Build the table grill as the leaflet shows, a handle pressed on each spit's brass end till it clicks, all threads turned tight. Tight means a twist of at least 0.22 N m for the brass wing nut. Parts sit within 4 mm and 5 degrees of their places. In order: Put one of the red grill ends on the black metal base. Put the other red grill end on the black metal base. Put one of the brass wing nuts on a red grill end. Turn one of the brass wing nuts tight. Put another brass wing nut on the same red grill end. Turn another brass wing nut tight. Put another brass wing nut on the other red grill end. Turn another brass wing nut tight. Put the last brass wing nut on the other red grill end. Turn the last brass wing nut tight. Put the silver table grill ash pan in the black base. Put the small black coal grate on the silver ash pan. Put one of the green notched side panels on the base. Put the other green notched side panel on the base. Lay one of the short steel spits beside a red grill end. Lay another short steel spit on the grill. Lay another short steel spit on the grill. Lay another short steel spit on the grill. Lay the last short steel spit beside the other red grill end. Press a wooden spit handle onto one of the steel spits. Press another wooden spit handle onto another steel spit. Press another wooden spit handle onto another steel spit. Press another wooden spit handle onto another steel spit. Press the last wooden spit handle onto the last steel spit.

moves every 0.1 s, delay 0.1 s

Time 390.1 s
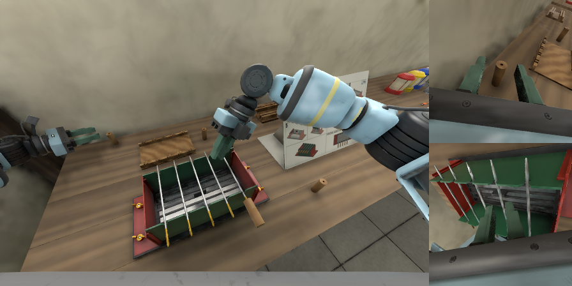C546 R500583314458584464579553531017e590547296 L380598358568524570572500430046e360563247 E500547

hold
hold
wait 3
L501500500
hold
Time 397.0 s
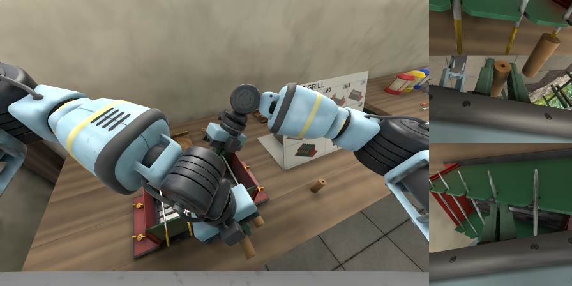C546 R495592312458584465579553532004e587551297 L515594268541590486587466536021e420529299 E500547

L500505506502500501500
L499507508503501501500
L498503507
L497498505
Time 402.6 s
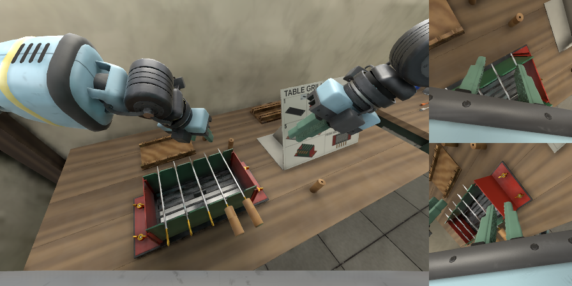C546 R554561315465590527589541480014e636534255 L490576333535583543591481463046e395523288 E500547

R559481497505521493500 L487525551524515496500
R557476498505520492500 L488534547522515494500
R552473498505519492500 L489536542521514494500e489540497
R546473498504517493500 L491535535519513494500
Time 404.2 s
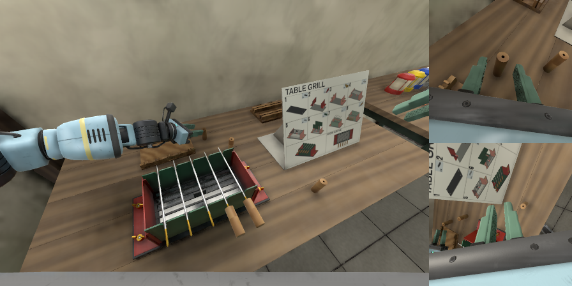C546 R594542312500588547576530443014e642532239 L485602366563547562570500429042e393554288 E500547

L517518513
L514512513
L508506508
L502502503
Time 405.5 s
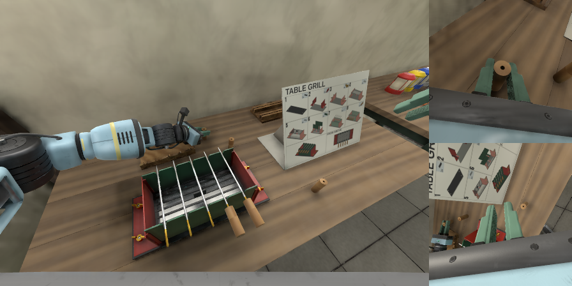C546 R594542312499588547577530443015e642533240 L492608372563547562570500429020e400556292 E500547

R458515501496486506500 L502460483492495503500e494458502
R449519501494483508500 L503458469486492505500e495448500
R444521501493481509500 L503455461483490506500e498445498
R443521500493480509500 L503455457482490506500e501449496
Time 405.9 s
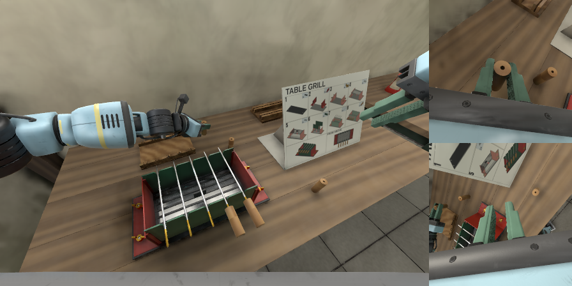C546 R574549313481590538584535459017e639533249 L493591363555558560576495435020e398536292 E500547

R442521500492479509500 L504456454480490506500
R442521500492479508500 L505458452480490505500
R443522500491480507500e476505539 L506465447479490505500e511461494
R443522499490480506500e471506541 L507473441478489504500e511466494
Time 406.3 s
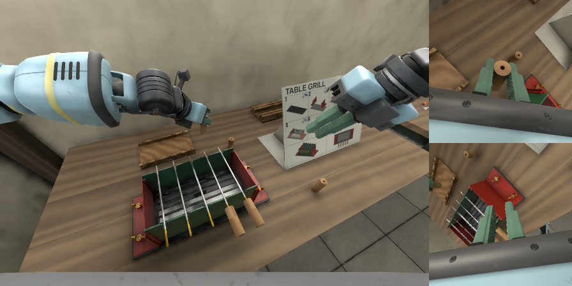C546 R549558312461590517589542482017e630535265 L494572343541578548586485451020e400518289 E500547

R443521499490479505500e466509542 L508483435479489503500e510475495
R444521499490479505500e461512542 L508493433479490502500e509481496
R445521499490480504500e456513540 L509498432479490501500e508485497
R446521499490480503500e451514538 L510500432480490500500e509489499
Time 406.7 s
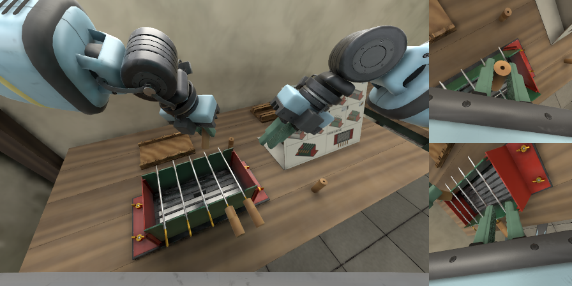C546 R524568312453588489588547503017e613539283 L497566315531591527593477471020e404509287 E500547

R447521499489480502500e444515535 L510501431480490499500e508493500
R447520500489480501500e439514531 L510501431480490498500e509493500
R450520499490481500500e437513525 L510501431480490497500e509495500
R455518499491483500500e438511519 L511504432479490497500e509499503
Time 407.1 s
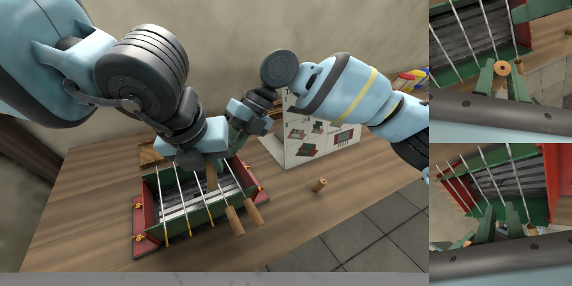C546 R501577311459583461583551521017e587545297 L500566286530595505595470493020e407505286 E500547

R465514500493487499500 L511518438477489496500e507510509
R477509500496491499500 L510533449476488494500e503525514
R489505500 L507547468477488493500e498539516
R496501500500499500500 L504552485480490494500
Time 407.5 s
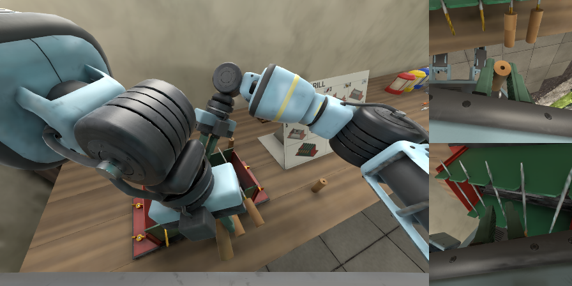C546 R488583311469579447579553531017e571548300 L504576262537591480592466519020e409514291 E500547

R500500501 L502544494486493495500
L501530498491495496500
L501514499496497498500
hold
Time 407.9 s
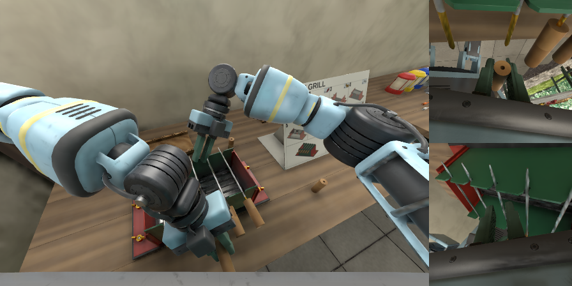C546 R487583311469579447579552531017e571548300 L505593260546583467587466535020e407528294 E500547

L500501500
hold
L500500500
hold
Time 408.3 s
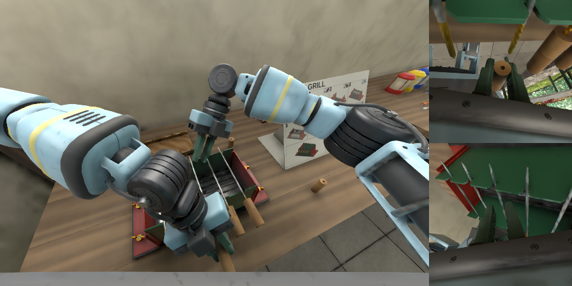C546 R487583311469579447579552531017e571548300 L505593260546583467587466535021e407528294 E500547

R497505498 L499500502
R492515494500499501500 L497500507
R489521490 L496500508
R490520489 L498500505
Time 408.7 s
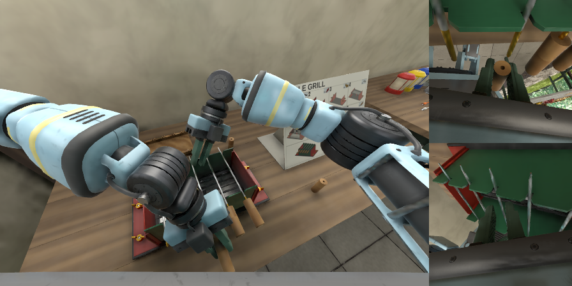C546 R485588309469578446578553532017e569551300 L504593262546583467587466535020e405529294 E500547

R494513492
R498506497
hold
hold
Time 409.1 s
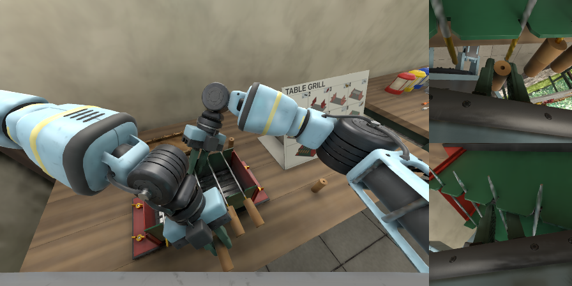C546 R483592307469578447578553532017e569553300 L504593262546583467587466535020e405529294 E500547

R500500500500500500483
hold
hold
hold
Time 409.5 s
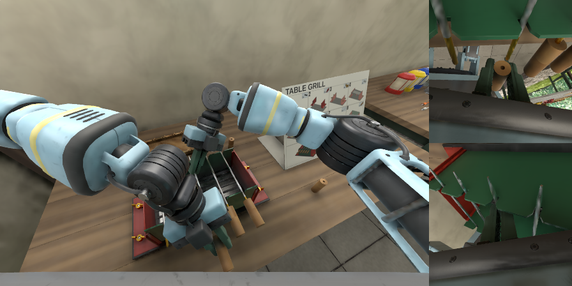C546 R483592307469578447578553532004e569553300 L504593262546583467587465535020e405529294 E500547

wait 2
L500501505498500500500
L499502510497501499500
L498500509
L497499505
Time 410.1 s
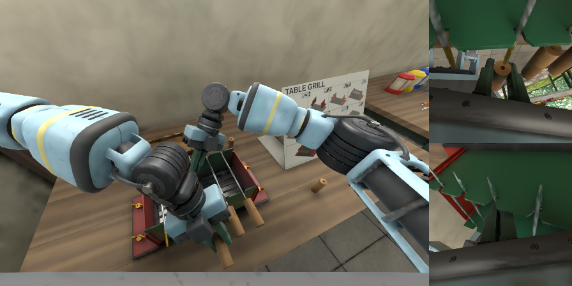C546 R483592307469578446578553532004e569553300 L504594265546581465587466535020e403531294 E500547

L497498503
L497498503
L497498504
L497499504
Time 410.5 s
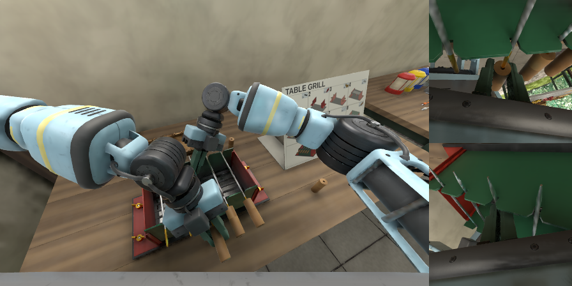C546 R483592307469578447578553532004e569553300 L503593266546581465587465535020e401531293 E500547

L498500505
L499501506
L499501504
hold
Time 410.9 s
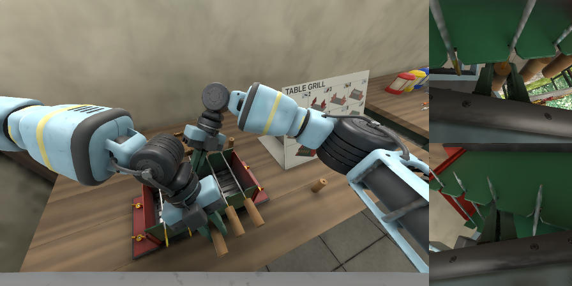C546 R483592307469578447578553532004e569553300 L502593269546581465587466535020e400532292 E500547

hold
hold
L497500506
L495499512
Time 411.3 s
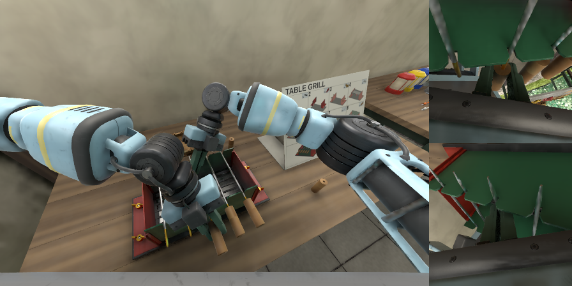C546 R483592307468578447578553532004e569553300 L501593270546581465587465535020e400532292 E500547

R500500498 L495499512
R501500496 L497500508
R502500494 L498500506
R503500493 L497500507
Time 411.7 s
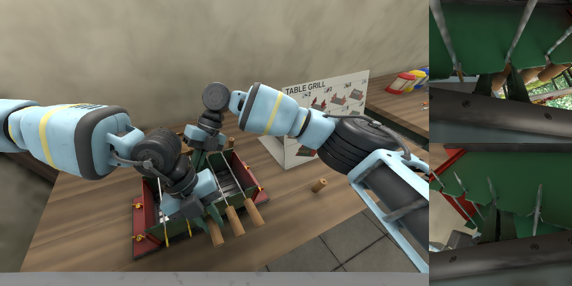C546 R483591307468579448579553531004e570553300 L500593272546581464587466534021e399533292 E500547

R502500492 L497499508
R502501491 L497499509500498500500
hold
hold
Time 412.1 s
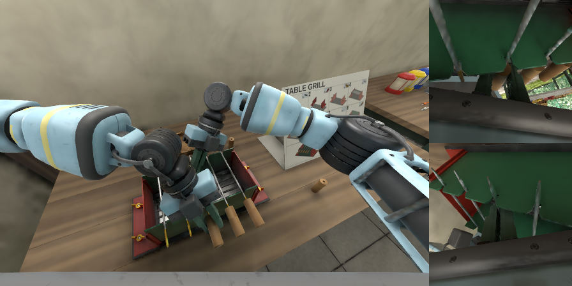C546 R483591307467579449579553531004e571553300 L500593272546581463588466534021e398534292 E500547

L497499510
hold
R502502492
R501502494 L499499506
R500502496 L500499503
R500501498 L500499501
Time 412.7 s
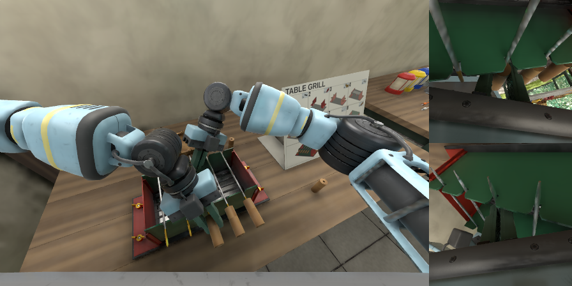C546 R483591307468579447579553531004e570554300 L500593272546581464587466535021e399534292 E500547

R499501500 L500499500
hold
R500500501
L500500499
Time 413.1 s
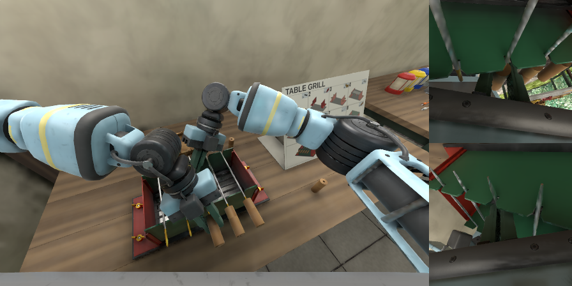C546 R483591306468578447578553532004e569554300 L500593272547581465587466535021e398533292 E500547

hold
hold
R500500500
L499500499
hold
R501500500500500500510 L499500500500500500512
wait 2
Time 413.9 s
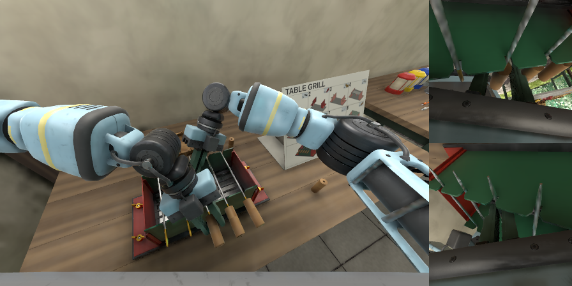C546 R483591307468578447579553531014e569554300 L500593272547581464587465535033e398534292 E500547

hold
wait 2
R504489507e501490501 L495491504
R509477515502500501500 L490480508
R516466521513501504500 L487470511502500499500
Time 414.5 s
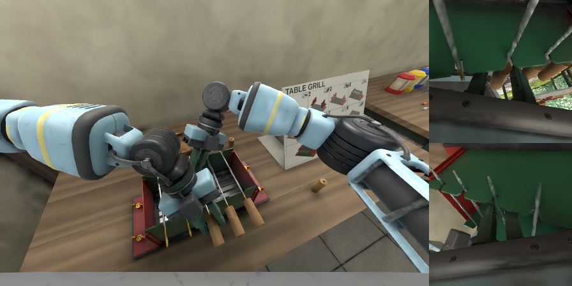C546 R484588309468579447578553532014e570550300 L498590273547581465587465535033e396532290 E500547

R522462526525502508532 L485465514503499498485e480485486
R533471534532503510500 L476476523504498496500e471493479
R543486541535503511500 L467491533506498495500
R547497544535503510500e563501476 L461500539506498495500
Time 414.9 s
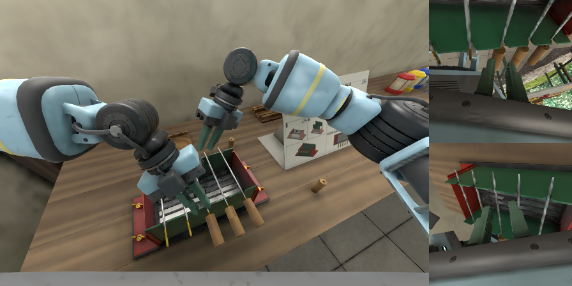C546 R496575322457588480574547549041e590543296 L489579282551581470585460535018e383529282 E500547

R547499545535503510500 L461502539506498495500
R544511543537503510500 L465507536505498495500
R540523539539503510500 L469511531505499496500
R528533529536503509500 L477511523504499497500
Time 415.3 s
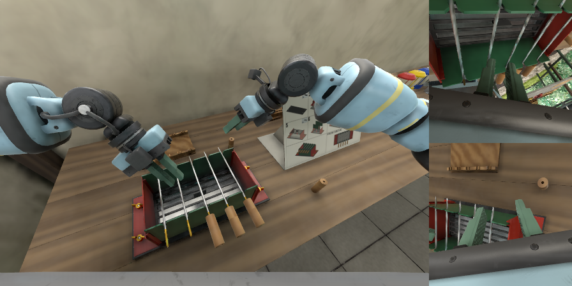C546 R514576339445580523570529565046e609547286 L475580296557579478580451534018e375534274 E500547

R517539519531503508500 L485509516503499498500
R509536511524502506500 L492505509
R506527507518501504500
R503515504511500502500
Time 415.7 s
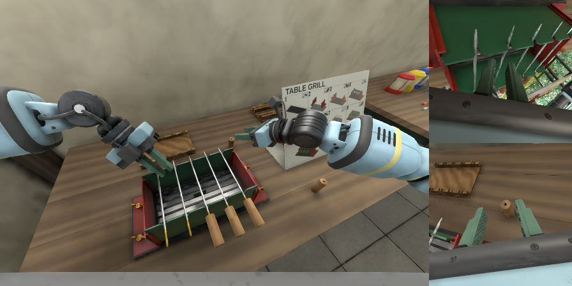C546 R523592348438552559571504571046e621565271 L468584304560578482578447532018e371538270 E500547

R501506501
hold
R500501500500501500500
hold
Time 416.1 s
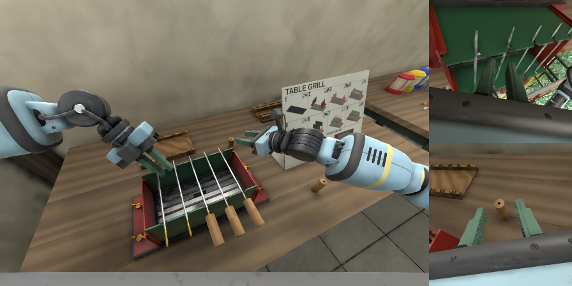C546 R523595349437547562571500571046e622567270 L468584304560578482578447532018e371538270 E500547

hold
R493511504500500500497 L508507500501500500500
R487523508 L516514499502500501500
R484528512 L516517499
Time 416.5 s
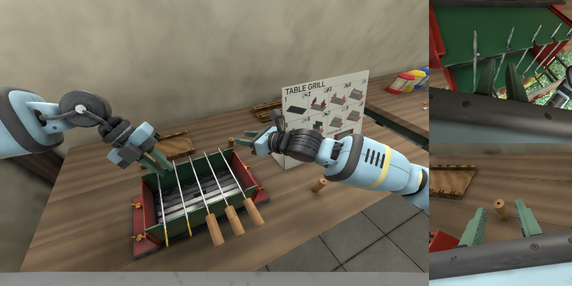C546 R521598350438547563571500570043e619570272 L470586304560578482579447532018e373539272 E500547

R484523514 L512514498501500500483
R484517513 L506508498
R487512512
R492506508
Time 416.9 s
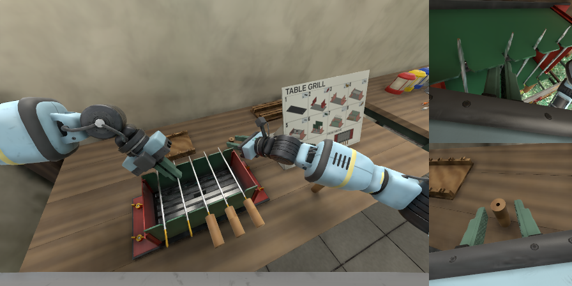C546 R514607355438547562571500571043e611575277 L475590303560578483579447531004e375540274 E500547

hold
L500501500
R501500500500500500460
R500500500500500500460
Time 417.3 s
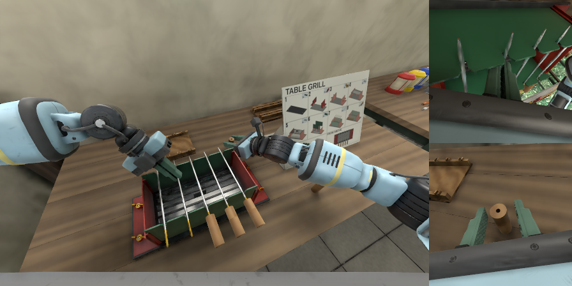C546 R513608357438547563571500570043e610575277 L475590303560578483579447531004e374540274 E500547

R500500500500500500461
R500500500
hold
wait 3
R501500501
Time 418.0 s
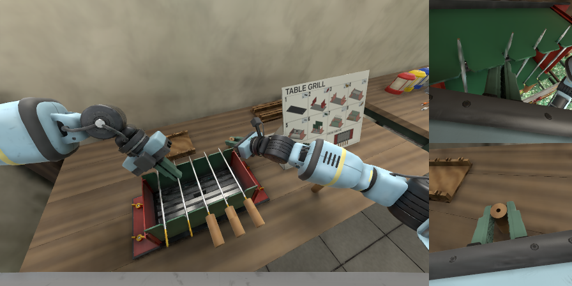C546 R513608357438547563571500571021e610575277 L475590303560578483579447531004e374540274 E500547

hold
hold
hold
R500487500
R500472500499500499500
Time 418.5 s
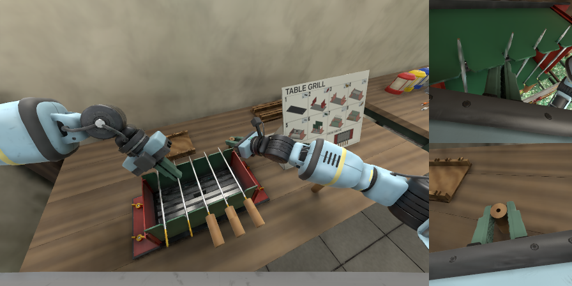C546 R513608357438547563571500570021e611574277 L475590303560578483579447531004e374540274 E500547

R500459500494500497500
R500451499488500495500
R500445497485500493500
R499444493484500492500
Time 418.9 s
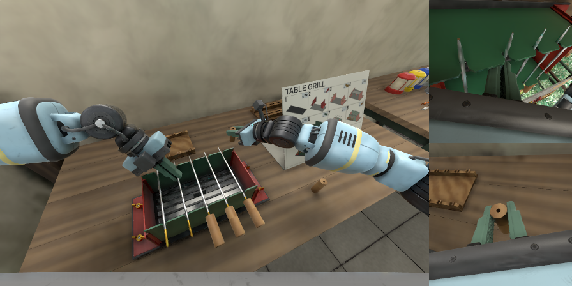C546 R514589357441557557571505570021e611557284 L475590303560578483579447531004e374540274 E500547

R496448482482500492500
R493456468480501491500
R488471453480501491500
R485486443481500491500
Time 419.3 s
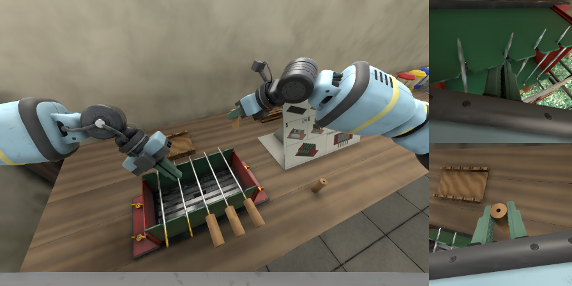C546 R512568347450577539573514567021e605541289 L475590303560578483579447531004e374540274 E500547

R484497439482500492500e486483507
R483501438483501493500e485486507
R483503437483501493500e485488507
R483503437483500493500e482490508
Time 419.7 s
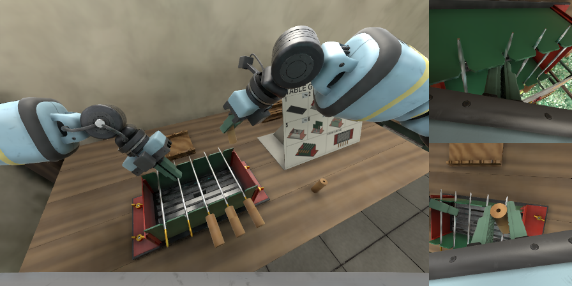C546 R505566320460590518576521561021e599534292 L475590303560578483579447531004e374540274 E500547

R482503437483500493500e478490509
R482502438483501493500
R483502437483501493500
R483500438484501494500e470495509
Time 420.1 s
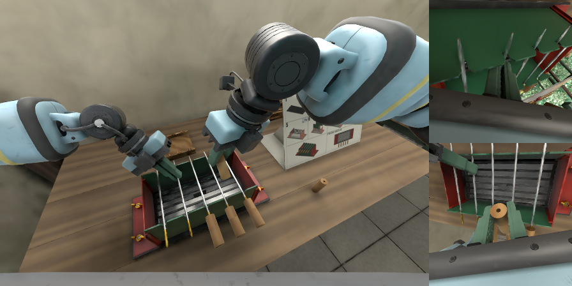C546 R498567293470595496579527555021e589530295 L475590303560578483579447531004e374540274 E500547

R483501437483501493500e469495508 Le500496500
R484506439482501493500e468501508
R486520448481501493500e470515508
R490538460480501492500e476532508
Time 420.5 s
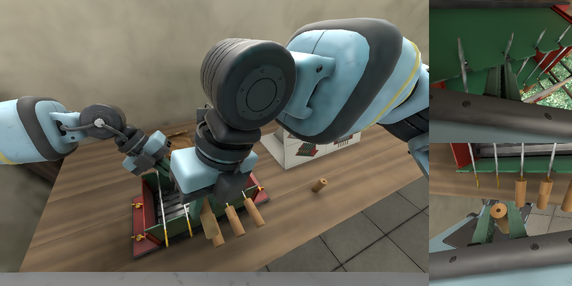C546 R492568270479595476582530548021e578529298 L475590303560579484579447531004e375539274 E500547

R495547476481501493500e486540505
R499549489484500494500e494541502
R501540497489500496500
R501527499493501497500
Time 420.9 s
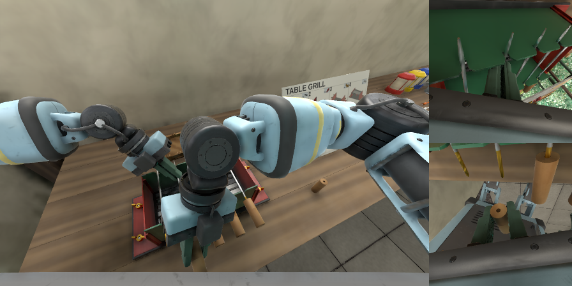C546 R489589257490585449587533538021e571548300 L475590303560578483579447531004e374539274 E500547

R500513500497501499500
hold
hold
hold
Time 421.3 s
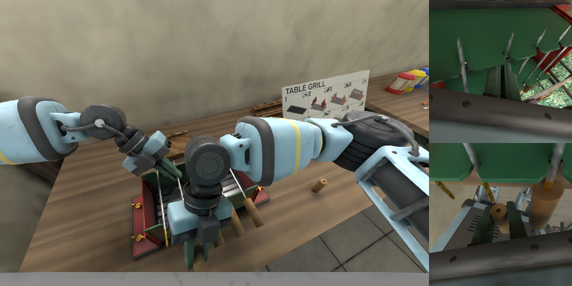C546 R489593257490583445587533535021e571550300 L475590303560578483579447531004e374539274 E500547

hold
R497501505
R494501510499499500500
R495499509
R497498506
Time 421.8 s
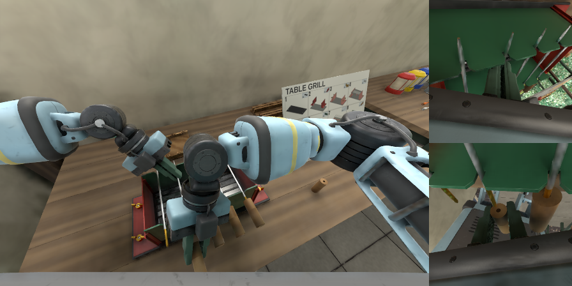C546 R488594260491583445587534536021e570551300 L475590303560578483579447531004e374539274 E500547

R499498504
R500498504
R500499505
R499499505
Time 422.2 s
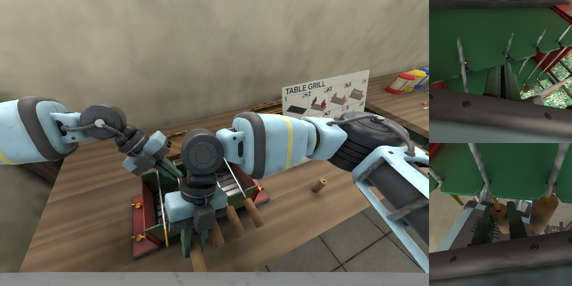C546 R487593262491583445587533536021e570551300 L475590303560578483579447531004e374539274 E500547

R498500505
R497500506
R498501504
hold
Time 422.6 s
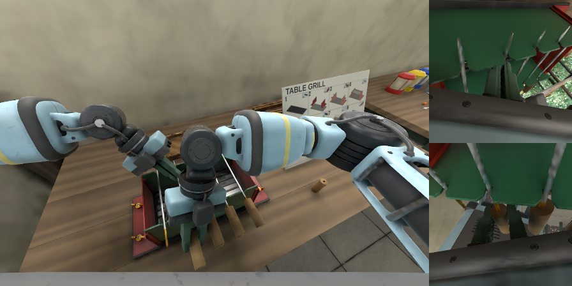C546 R487593264491583445587534536021e569551300 L475590303560578483579447531004e374539274 E500547

R500500500
hold
R499500501
R497500507e498495501
R496499512e496494501
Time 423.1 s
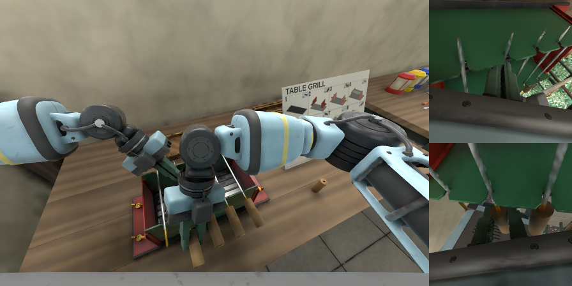C546 R486593265491583445587534536021e569550300 L475590303560578483579447531004e374539274 E500547

R496499511e497498500 L501501498
R497500507 L502501496
R497500506 L502501495
R497499507 L503501493
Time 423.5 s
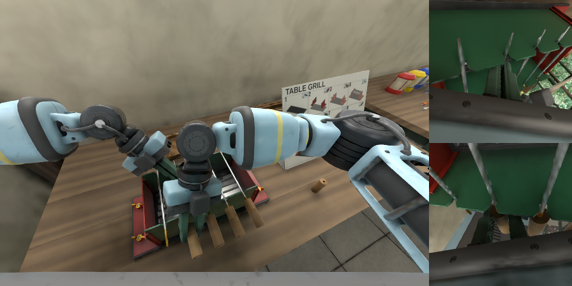C546 R485593268492583444587533536021e567550300 L474590303560579484579447531004e374539274 E500547

R497499507 L504501492
R497499507
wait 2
R498499505 L503501495
R499499503 L502501498
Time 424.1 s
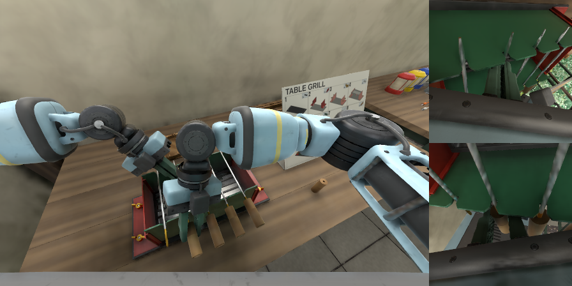C546 R485593268492583444587533536021e567550300 L474590303560579485579447531004e374539274 E500547

R500499501 L501501499
R500499499 L500501500
hold
L500501501
